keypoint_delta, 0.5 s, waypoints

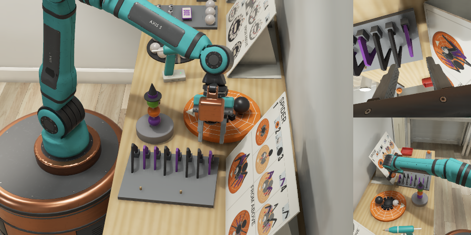R 70 1126 1222, -9 83 -55, 99 1 -15, 50. Camera 2042, -2 65 76, 100 3 0

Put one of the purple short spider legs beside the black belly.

R498505498509498496495498500
